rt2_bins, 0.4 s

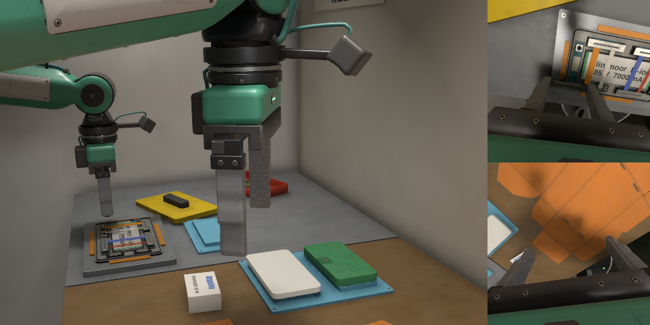R 530 11 194, 0 0 -100, 0 -100 0, 110. L 170 421 54, 1 1 -100, 47 -88 0, 55. Base. Camera 622 -423 353, -21 95 -24, 98 21 -3

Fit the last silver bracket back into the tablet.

0 128 128 128 128 128 128 0 136 97 118 128 128 128 162 128 128 128
